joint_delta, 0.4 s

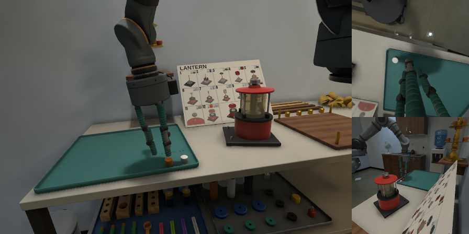R joints -35 46 44 100 -20 47 155, 543 -12 58, -9 -7 -99, -13 99 -6, 37. Torso joints 740. Base. Camera 254 328 286, 55 -78 -30, -83 -55 -7

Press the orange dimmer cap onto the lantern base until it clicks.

R496505512503504481506500 B500500500
